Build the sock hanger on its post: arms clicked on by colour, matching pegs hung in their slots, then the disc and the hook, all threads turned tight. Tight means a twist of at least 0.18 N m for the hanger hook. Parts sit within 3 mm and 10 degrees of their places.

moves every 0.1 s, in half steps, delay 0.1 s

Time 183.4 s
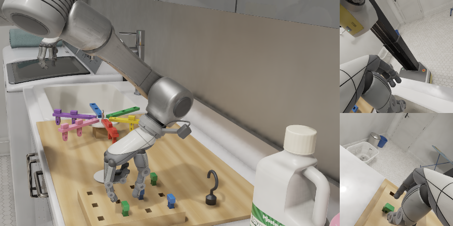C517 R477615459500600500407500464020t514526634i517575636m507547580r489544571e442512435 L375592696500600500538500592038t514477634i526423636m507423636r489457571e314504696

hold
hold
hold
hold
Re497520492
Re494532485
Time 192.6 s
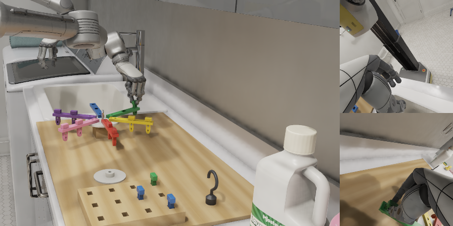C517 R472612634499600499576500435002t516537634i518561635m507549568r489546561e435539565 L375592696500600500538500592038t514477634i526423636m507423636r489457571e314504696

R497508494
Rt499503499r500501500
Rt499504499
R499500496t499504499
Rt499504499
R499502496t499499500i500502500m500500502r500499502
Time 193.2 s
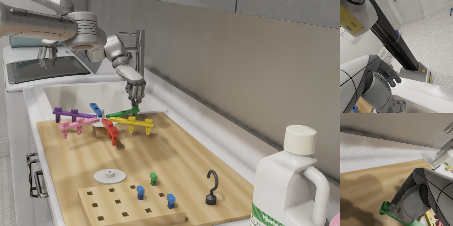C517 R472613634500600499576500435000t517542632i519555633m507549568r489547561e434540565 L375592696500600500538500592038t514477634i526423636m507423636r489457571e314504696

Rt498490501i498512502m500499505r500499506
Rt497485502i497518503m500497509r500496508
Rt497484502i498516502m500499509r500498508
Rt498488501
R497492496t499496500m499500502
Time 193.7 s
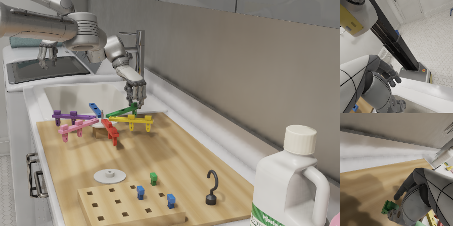C517 R472614634500600499576500435017t515527634i516573636m507547578r489543570e434540565 L375592696500600500538500592038t514477634i526423636m507423636r489457571e315504696

R499468490503492504500t500500501m499500502
R503446478507480509500t500501500
R512452449507460511500t500501500
R516470421507444511500e591452382
R518488407505438511500
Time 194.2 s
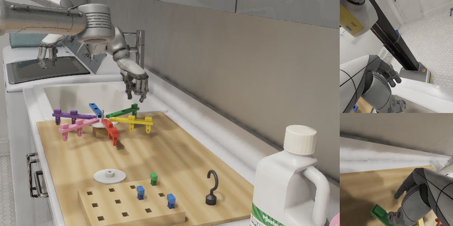C517 R473606628494600502588506453019t514526634i516575636m506547580r489544571e445533554 L375592697500600500538500592038t514477634i526423636m507423636r489457571e314504696

R518496405504438513500
R515502409502436512500
R515502411500436512500
R515502411499438512500e529482383
R517502409497436510500
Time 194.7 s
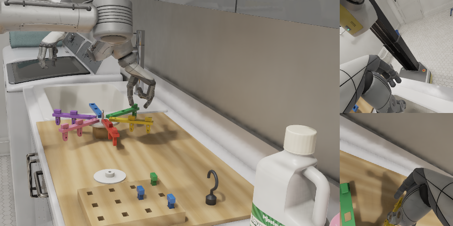C517 R477606604484599498598516509019t514526634i516575636m506547580r489544571e462526519 L375592696500600500538500592038t514477634i526423636m507423636r489457571e315503696

R517500409497436510500
R517502409497438508500
R517502409497438508500
R515504411497436506500e493474414
R515502411497436506500e489474424
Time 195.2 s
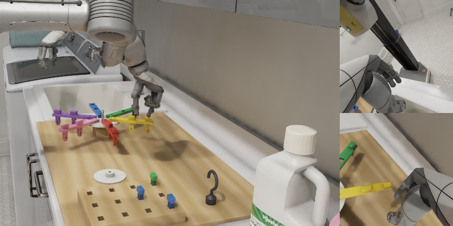C517 R482606580483597484576524560019t514526634i516575636m506547580r489544571e465522490 L375592696500600500538500592038t514477634i526423636m507423636r489457571e314504696

R513502411496438503500e488478434
R513500411496438501500e486474438
R513504411498438502500e485478446
R515502411498438502500e484478452
R513500411498438502500
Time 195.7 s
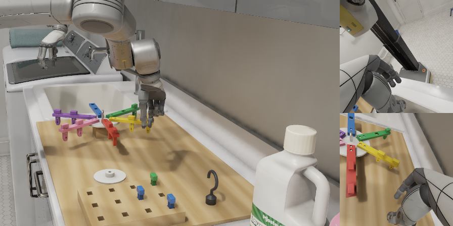C517 R486608557493596474530527591019t514526634i516575636m506547580r489544571e461515471 L375592696500600500538500592038t514477634i526423636m507423636r489457571e314504696

R513500411500436500500
R513502409502436500500
R513502409502436502500
R511504409502436502500
R511502409502436502500
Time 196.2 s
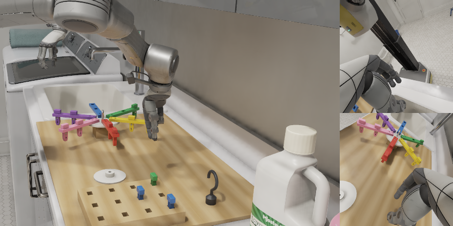C517 R490608534509597476475525594019t514526634i516575636m506547580r489544571e455513457 L375592696500600500538500592038t514477634i526423636m507423636r489457571e314504696

R514502407501436504500
R513502409503438506500e494514485
R513504409503436506500
R516502407503436506500
R516502407501436508500
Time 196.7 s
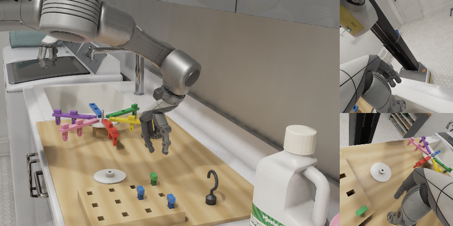C517 R495609510517598489427520565019t514526634i516575636m506547580r489544571e452517448 L375592696500600500538500592038t514477634i526423636m507423636r489457571e314504696

R515502409501436510500
R515502409501436510500e510516513
R515504409500436512500e510514517
R515502409499436512500e514516520
R515504411497438512500
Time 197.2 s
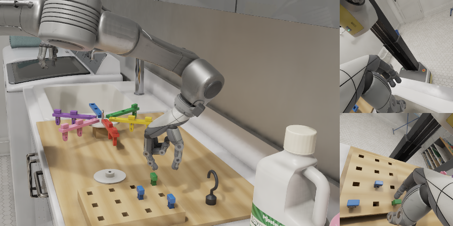C517 R499611487511599501402511514019t514526634i516575636m506547580r489544571e451521447 L375592696500600500538500592038t514477634i526423636m507423636r489457571e314504696

R517506413495438511500
R513518427492442513500
R509524445493452511500
R504518468493472507500
R501506490496490501500
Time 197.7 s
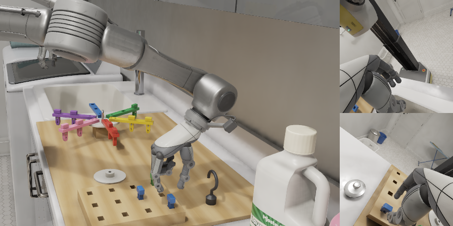C517 R503615468500600502406501465019t514526634i516575636m506547580r489544571e453526450 L375592696500600500538500592038t514477634i526423636m507423636r489457571e314504696

R498498500
hold
R498500500t501502500i500498500
R498510504t501505500i500495500
R497520506498500500500t501505500i500495500
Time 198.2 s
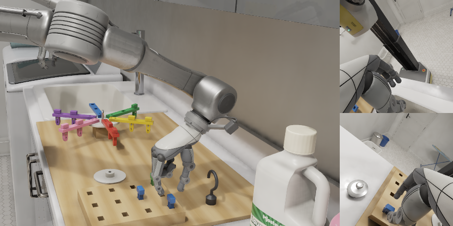C517 R503615468500600500407500463018t515527634i517574636m506547580r489544571e454527451 L375592696500600500538500592038t514477634i526423636m507423636r489457571e314504696

R498522504t501505500i500494500
R498518502t501504500i500494500
R498510500t500504500i500494500
Rt500504500i500494500
Rt501504500i501494500
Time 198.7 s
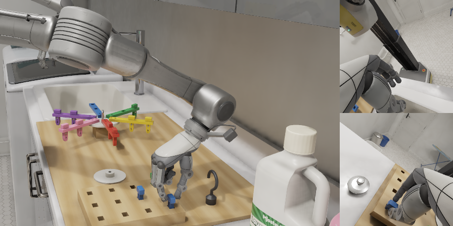C517 R503620469500600500407500463006t516534634i517565636m506547580r489544571e455530452 L375592696500600500538500592038t514477634i526423636m507423636r489457571e314504696

Rt501504500i501494500
Rt500501500i500497499
R498500500t501505498i501494497m500500499r500500499
Rt501510497i502490496m500500496r500500497
R498498500t501513496i502489496
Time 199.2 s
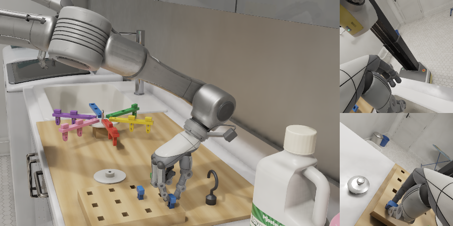C517 R503620469500600500407500463002t516536634i517561635m506547580r489544571e455530452 L375592696500600500538500592038t514477634i526423636m507423636r489457571e314504696

R496486498t501512497m500500497r500500497e503490506 Le508504501
R496472500500502500500t501512497m501500497r500500497
R496446501500508500500t501511497m501500497r500500497
R492426513500518500500t501511496m500500497r500500497
R478428550500536500500t501511496m500500497r500501497
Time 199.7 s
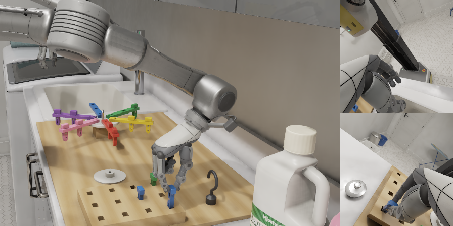C517 R503612470500600500406500467001t516537634i518561635m507547574r489544565e454526451 L375592696500600500538500592038t514477634i526423636m507423636r489457571e314504696

R463442588500552500500e500470504
R452462611500560500500t501511497m500500497r500501497e505476509
R449478621502562502500e503484508
R448488623504562502500t501511497m500500497r500501498e505492509
R448490623504562500500e503490506
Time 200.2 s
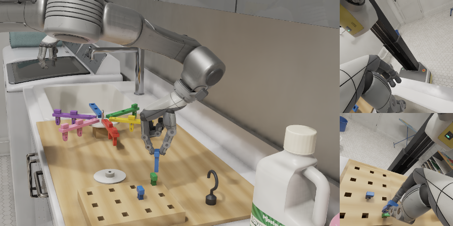C517 R492601495501600498401501515002t516537634i518561635m507548570r489545561e453518450 L375592696500600500538500592038t514477634i526423636m507423636r489457571e314504696

R448488623502564500500t501511497m500501498r500501499e501490504
R446490622502564500500e501492504
R446490622504562500500e503488508
R448488623504562500500e504486513
R448488623504562500500e507480521
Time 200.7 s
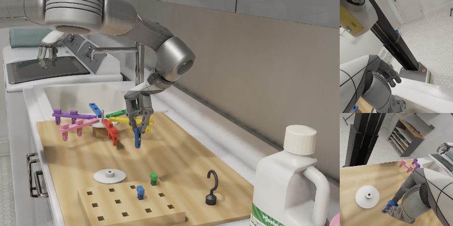C517 R479599527500600498425502566002t516537634i518561635m507549568r489546560e453514451 L375592696500600500538500592038t514477634i526423636m507423636r489457571e314504696

R448490623504564499500e510474530
R450490623504564499500e514464546
R451490619504560499500e518450567
R456492597504548499500e515442574
R464492574504538499500e508434578
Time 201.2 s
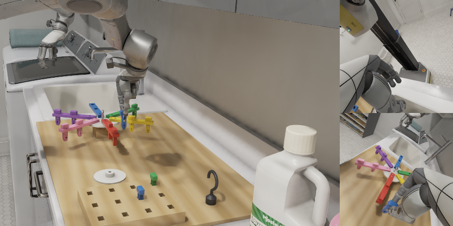C517 R467596559500600498471502596002t516537634i518561635m507549568r489546560e456504461 L375592696500600500538500592038t514477634i526423636m507423636r489457571e314504696

R470494561504532499500e506458563
R468494561502530500500e515520528
R460496578502540500500e529592514
R457492601502554498500
R453488619504562497500
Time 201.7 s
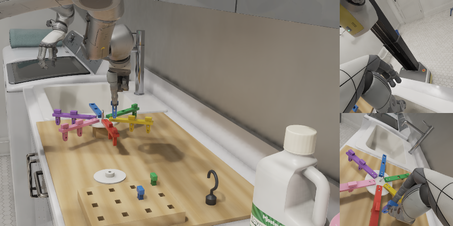C517 R458595579499600498506502600002t516537634i518561635m507549568r489546560e459503474 L375592696500600500538500592038t514477634i526423636m507423636r489457571e314504696

R448488626504562497500
R446488628504562499500e514560645
R446488626504562499500e497536665
R446488624502564496500e482526675
R447490620502562496500e464518677
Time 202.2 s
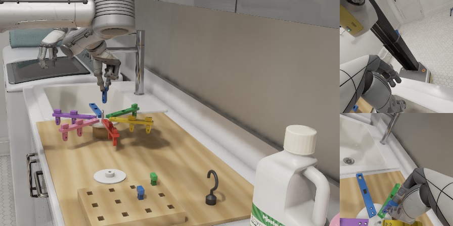C517 R446592612499600500559501581002t516537634i518561635m507549568r489546560e464520505 L375592697500600500538500592038t514477634i526423636m507423636r489457571e314504696

R447496618500562498500e446516675
R449504617500560498500e429520668 Le508504501
R459522590500550498500e433524635
R473536555500538496500e444516594
R487530523502522496500
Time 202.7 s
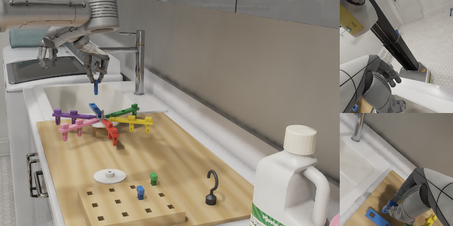C517 R434594640499600499591501542002t516537634i518561635m507549568r489546560e450525547 L375592697500600500538500592038t514477634i526423636m507423636r489457571e314504695

R496510503502508498500
hold
hold
hold
hold
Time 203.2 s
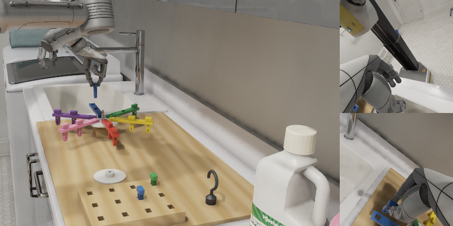C517 R433597642500600500593500536002t516537634i518561635m507549568r489546560e446526553 L375592696500600500538500592038t514477634i526423636m507423636r489457571e314504695

R496498500
R498500502
hold
hold
hold
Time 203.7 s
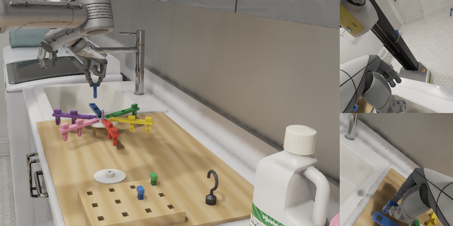C517 R433597643500600500593500536002t516537634i518561635m507549568r489546560e446527553 L375592696500600500538500592038t514477634i526423636m507423636r489457571e314505695

R491506489502502502500
R484514482502504502500
R488518484
R495516493500502500500
R498512498t503512496i501490497
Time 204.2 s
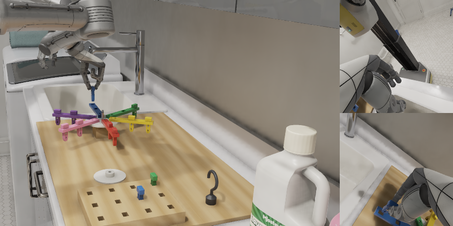C517 R431600641499600501594501534002t516537634i518561635m507549568r489546560e446529553 L375592696500600500538500592038t514477634i526423636m507423636r489457571e314505695

hold
R499500496
R499500496
R499504496t502510497i502488496
R499508496
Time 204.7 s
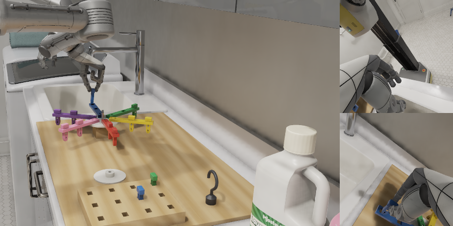C517 R431602641499600501594501534001t517538634i517562636m507549568r489546560e446530553 L375592696500600500538500592038t514477634i526423636m507423636r489457571e314505695

R498510498
R498510498
hold
hold
hold
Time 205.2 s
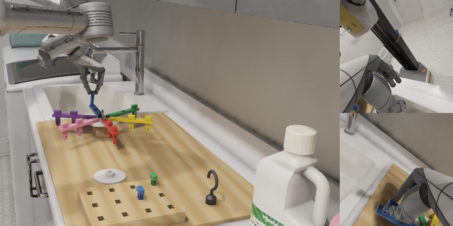C517 R431605641499600501594501534001t517538634i517562636m507549568r489546560e446532553 L375592696500600500538500592038t514477634i526423636m507423636r489457571e314505695

hold
R500500496
R501500494
hold
hold
hold
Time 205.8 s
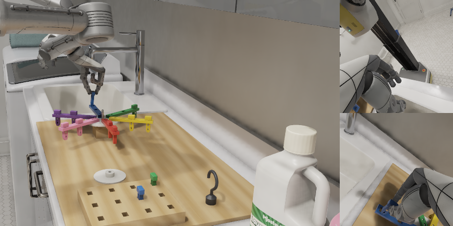C517 R431605640499600501594501534001t517538634i517562636m507549568r489546560e446532553 L375592696500600500538500592038t514477634i526423636m507423636r489457571e314505695

R499488496
R499478496
R498474498
R498474498e498482504
R499474496e500480504
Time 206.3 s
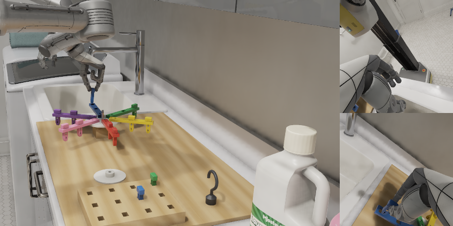C517 R431601640499600501594501534001t517538634i517562636m507549568r489546560e447530552 L375592696500600500538500592038t514477634i526423636m507423636r489457571e314505695

R500476496 Le508502501
R508486499
R516490504
R512502501
hold
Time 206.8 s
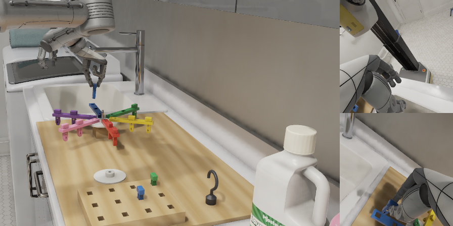C517 R433597641499600501594501534001t517538634i517562636m507549568r489546560e447526552 L375592696500600500538500592038t514477634i526423636m507423636r489457571e314504696

hold
hold
hold
hold
R487506494503500492500
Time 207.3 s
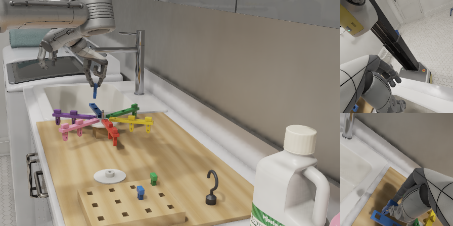C517 R433597641499600501594501534001t517538634i517562636m507549568r489546560e447526552 L375592696500600500538500592038t514477634i526423636m507423636r489457571e314504695

R477514493506498487500
R481520494503498488500
R493518495
R498512498t501509497
R500508498
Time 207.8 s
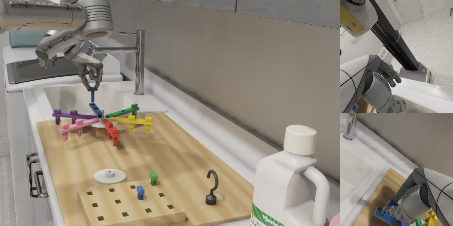C517 R431602641506600503594493534001t517538634i517562636m507549568r489546560e445529554 L375592696500600500538500592038t514477634i526423636m507423636r489457571e314504695

R499508496
R499508496
R499510496
R498510498
R498506498
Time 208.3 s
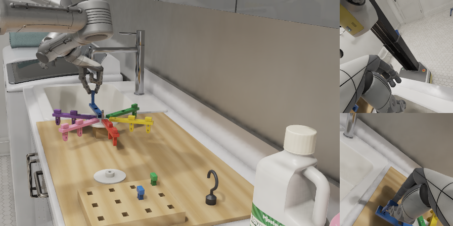C517 R431604641506600503594494534002t516537634i517561636m507549568r489546560e445531554 L375592696500600500538500592038t514477634i526423636m507423636r489457571e314504695

hold
hold
hold
R499524496
R498550498
R498546498
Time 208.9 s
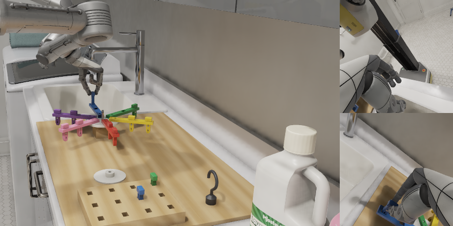C517 R431607641506600503594493534002t516537634i517561636m507549568r489546560e445533554 L375592696500600500538500592038t514477634i526423636m507423636r489457571e314504695

R498524498502500500500
hold
hold
hold
hold
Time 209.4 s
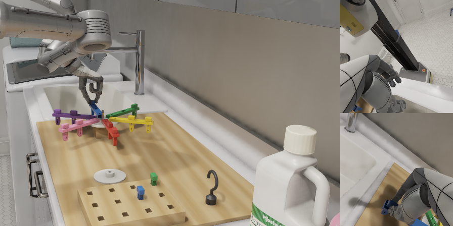C517 R431614641506600503594494534002t516537634i517561636m507549568r489546560e444538555 L375592696500600500538500592038t514477634i526423636m507423636r489457571e314504695

Rt501507498i501491497
R500500496t500502499i500497499
Rt500499500i500501500
R499500496
Ri500501500
R498492498500500502500t500499500i500501500
R501466494497494510500t500497500i500503500e511470489
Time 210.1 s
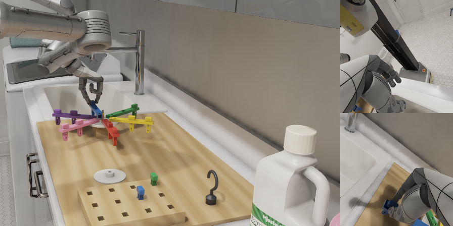C517 R431614641506600503594494534004t516536634i517563636m507549568r489546560e444538555 L375592696500600500538500592038t514477634i526423636m507423636r489457571e314504695

R506440485492482517500t499493500i499508499m500499503r500499503
R518438450490464519500t498490500i499511499m500498505r500498506
R531452413490448519500i499509500m500499508r500497507
R538476390488440517500t500497500m500500505r500499506e565458371
R541494384486436516500m500500503r500500505e552460372
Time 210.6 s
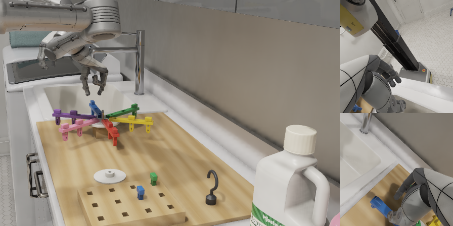C517 R434603632493600496583508555018t515526634i516574635m507547573r489544566e454528540 L375592697500600500538500592038t514477634i526423636m507423636r489457571e315504696

R539504384484436514500m500500502e537464380
R535508385485438510500m500500502r500500502e526466388
R534508387485438508500m499500502
R535506385485438504500m499500502
R535508381486438502500m500500502
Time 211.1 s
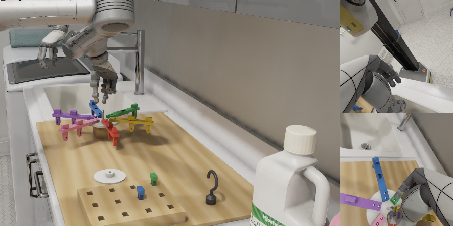C517 R444603601491597478538524589019t515526634i516576636m507547577r489544571e464518509 L375592696500600500538500592038t514477634i526423636m507423636r489457571e314504696

R535508381488438500500m500500502
R535506381490438501500e491458424
R533506381492438499500e487460424
R533506381494438497500e485470424
R533508381496438498500e483480423
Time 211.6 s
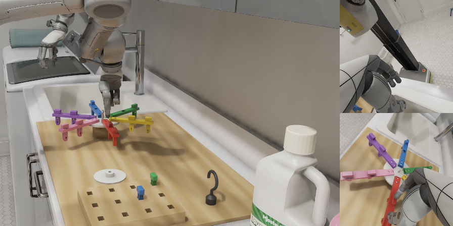C517 R454605571508595468485532593019t515526634i516576636m507546580r489544571e462508485 L375592696500600500538500592038t514477634i526423636m507423636r489457571e314504695

R534510377498438500500
R534508377500438502500
R536508375502438502500
R536508375501436504500
R535508377503436506500e472508434
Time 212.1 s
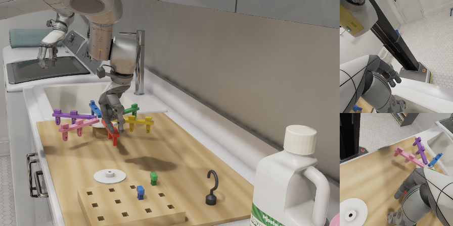C517 R464607540525595479437532571019t515526634i516576636m507546580r489544571e456505462 L375592696500600500538500592038t514477634i526423636m507423636r489457571e315504696

R536508377503438508500e474508446
R537508378502438512500
R539506378500438514500
R539506378498438516500
R539508380496436518500e499514494
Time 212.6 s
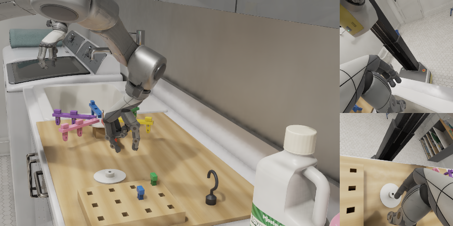C517 R474609510523597498406523526019t515526634i516576636m507546580r489544571e448507445 L375592696500600500538500592038t514477634i526423636m507423636r489457571e315504696

R539510380494436519500e505514505
R538510388492440519500e511518511
R531520411491450521500e521528525
R520528440490462519500e528530536
R510520469491478511500e521526527
